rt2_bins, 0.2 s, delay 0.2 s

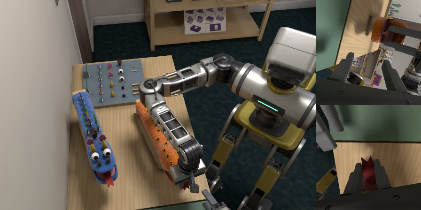R 441 -97 108, 0 0 -100, 88 -47 0, 23. L 433 -11 85, -44 -84 -31, -15 -28 95, 56. Base. Camera 887 134 1107, -51 -41 -76, -63 78 1

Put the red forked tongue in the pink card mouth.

0 127 127 125 128 128 128 255 137 120 127 128 128 128 125 128 128 128
